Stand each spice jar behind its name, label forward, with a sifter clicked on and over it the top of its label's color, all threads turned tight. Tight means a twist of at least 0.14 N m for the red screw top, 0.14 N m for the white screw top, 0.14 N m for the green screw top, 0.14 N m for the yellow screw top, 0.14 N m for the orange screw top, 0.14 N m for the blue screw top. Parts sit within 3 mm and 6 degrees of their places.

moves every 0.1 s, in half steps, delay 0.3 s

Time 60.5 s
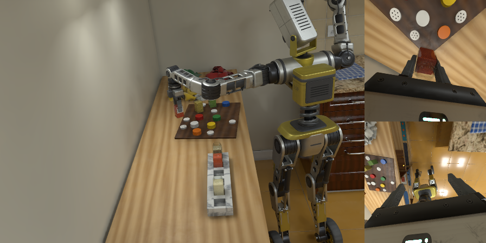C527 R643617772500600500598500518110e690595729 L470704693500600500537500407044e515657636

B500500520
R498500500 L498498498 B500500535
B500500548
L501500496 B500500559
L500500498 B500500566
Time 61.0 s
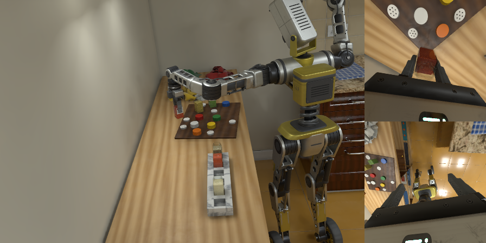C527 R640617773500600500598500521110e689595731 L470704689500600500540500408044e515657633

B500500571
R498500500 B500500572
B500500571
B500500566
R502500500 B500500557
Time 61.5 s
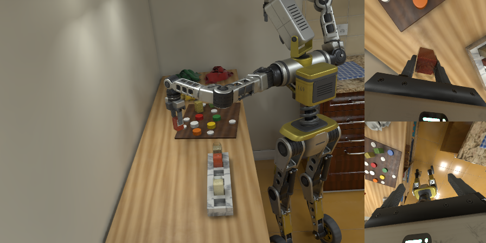C527 R617617771500600500591500542110e674595741 L470704651500600500559500420044e527657607

B500500546
B500500534
R502500502 L500498502 B500500520
hold
R504500503 L499498504
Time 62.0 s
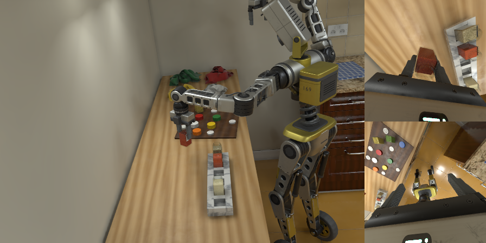C527 R595617764500600500579500562110e657595748 L479704613500600500576500435044e545657584

hold
hold
hold
L507492477500496500500
L517484450500490500500
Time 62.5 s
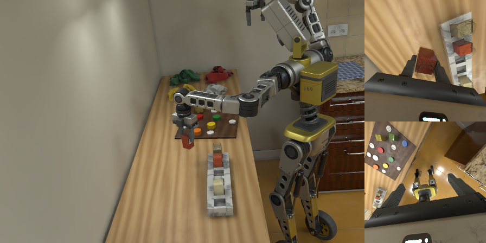C527 R592617763500600500576500565110e654595749 L481704608500600500579500438044e548657581

L527478421500482500500
L534476402500478500500e552496477
L539478388500476500500e556498477
L540484382500474500500e553498481
L541488378500474498500e542494488
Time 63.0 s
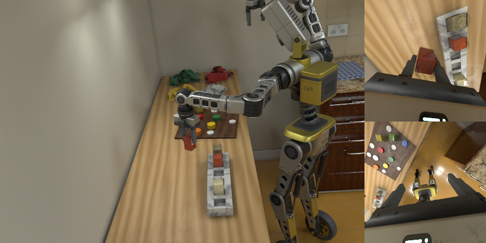C527 R592617763500600500576500565110e654595749 L485702598500600500583500444044e553656578

L543490379500474498500e536494491
L541492378498474500500e527492494
L541494378498474502500e517494494
L540498382498476500500e504496499
L537502390498476500500e494492503
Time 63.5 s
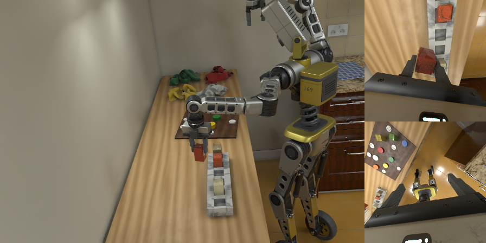C527 R592617763500600500576500565110e654596749 L496697566500600501594500465044e566655573

L531506407498480500500e485498506
L524514427500484500500
L514538454500490500500
L505562476498496500500
L499576492
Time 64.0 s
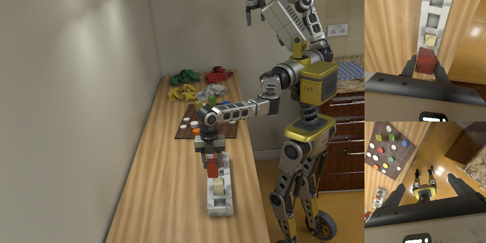C527 R592617763500600500576500565110e654596749 L506698536500600500599500487044e567654573

L500576498
L500562500
L500542502
L498520502
hold
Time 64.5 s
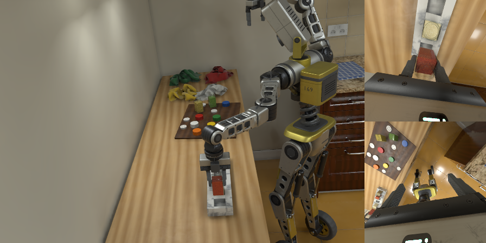C527 R592617763500600500576500565110e654596749 L508714529500600500600500492044e565661573

hold
hold
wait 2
L502502500500498500500
L502508502
L502510502
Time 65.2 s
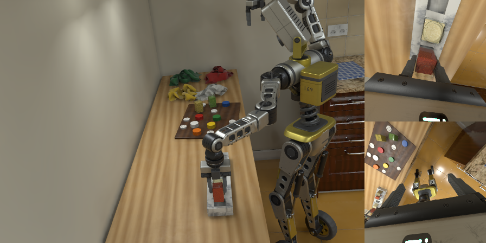C527 R592617763500600500576500565110e654596749 L508720529500600500600500492044e565664574

L500510500
L500510500
L500510500
L502510500
L502510500
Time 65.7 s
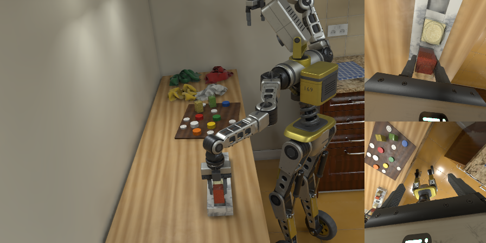C527 R592617763500600500576500565110e654596749 L508722529500600500600500493044e565665573

L500512502
L497512504
L499510504
L500510502
L500510502
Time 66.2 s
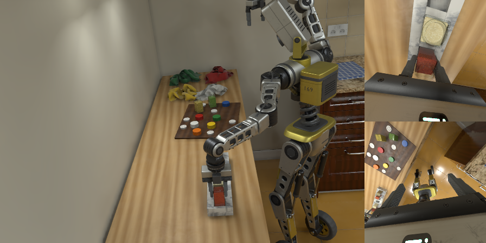C527 R592617763500600500576500565110e654596749 L508725529500600499600500493044e565666573

L499510504
L499510504
L500510502
hold
L500500502
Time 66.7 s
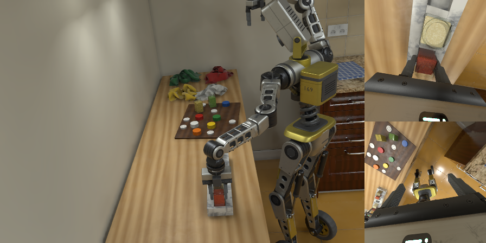C527 R592617763500600500576500565110e654596749 L508728529500600499600500493044e565667574

hold
hold
hold
hold
hold
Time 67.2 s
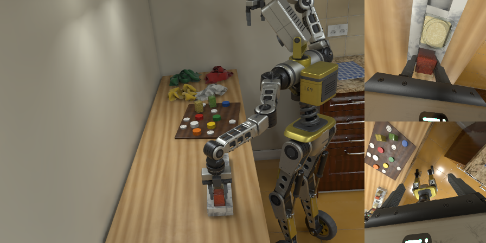C527 R592617763500600500576500565110e654596749 L508728529500600500600500493044e565667574

L499500504502500500514
hold
hold
hold
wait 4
L500488500
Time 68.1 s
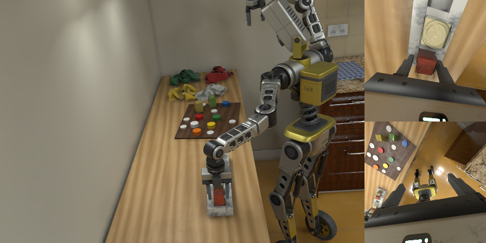C527 R592617763500600500576500565110e654596749 L508728529500600500600500493058e565667574

L500462500
L502438500500500500504
L502422502
L500426514500496500500
L497446534500492500500
L496470558500484500500
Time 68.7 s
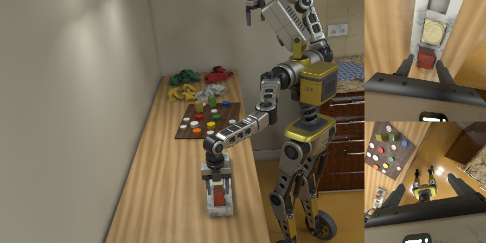C527 R592617763500600500576500565110e654596749 L508720529500600500600500493062e565663573

L496488586500478500500e544502490
L495496608500472500500e542510492
L494500620500468500500
L493500626502466500500
L494500630502464500500
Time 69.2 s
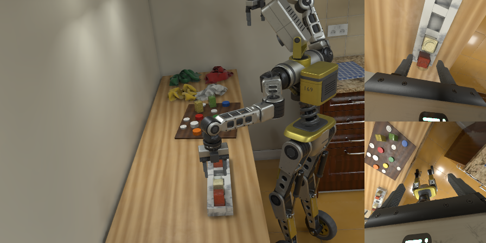C527 R592617763500600500576500565110e654596749 L508708542500600500600500504062e573657572

L494502630502464500500e498502500
L492502630502466500500e484502502
L492502630502466498500e467504504
L493500628502466498500
L493500628502466500500
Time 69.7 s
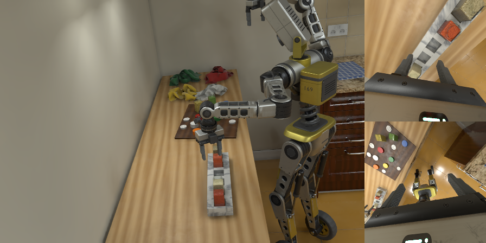C527 R592617763500600500576500565110e654595749 L506708576500600499594501535062e578658571

L493502628500464500500
L492500630500464500500e427500520
L492500630502466500500e417506529
L493500628502466500500e412508537
L495502626502464500500e409506546
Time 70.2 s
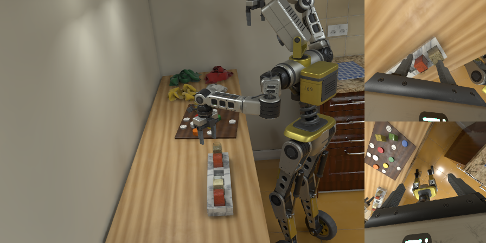C527 R592617763500600500576500565110e654595749 L504708611500600499578500563062e566657573

L493502628500464500500e403508559
L493502628500464500500
L493502628502466500500
L495502626502466500500
L495502628500464500500
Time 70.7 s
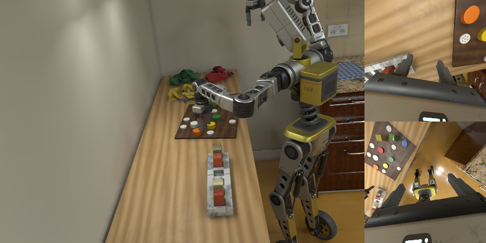C527 R592617763500600500576500565110e654596749 L503708646500600499554500584062e541659585

L493502628500464500500
L493502628502466500500
L495502628502466502500e456508615
L495502628500466502500e465500620
L495502628500466500500
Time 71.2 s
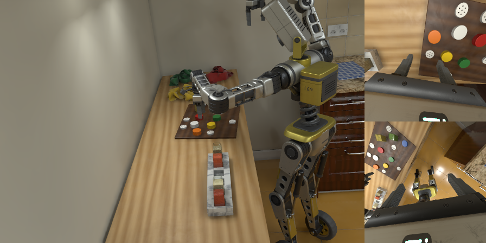C527 R592617763500600500576500565110e654596749 L501709681501600499524500597062e519663612

L493502628502466500500
L493502628502466502500
L493502626502466502500
L493502624502468500500
L495504614502470500500
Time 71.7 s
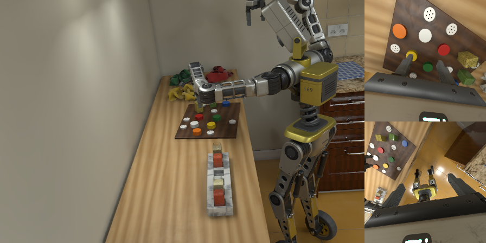C527 R592617763500600500576500565110e654596749 L499709716501600500492501600062e511664645

L493504598500474502500
L494508574500480502500
L495514550502486502500
L496514528
L496508512502498500500
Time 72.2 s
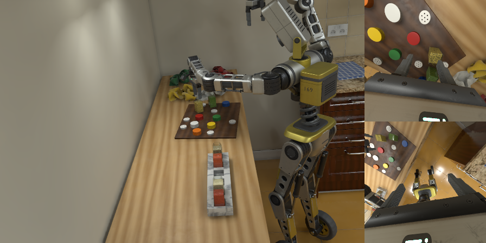C527 R592617763500600500576500565110e654596749 L498710747501600499464501593062e519663679

hold
hold
hold
L502518500
L502536502
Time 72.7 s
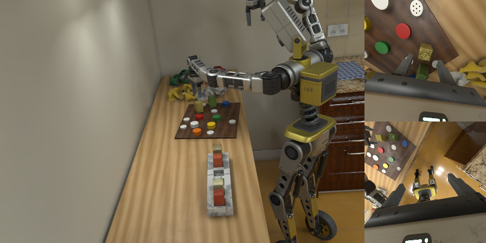C527 R592617763500600500576500565110e654596749 L498712755500600500458500591062e524663688

L502550502
L502552502
L502548500
L500540500
L500530500
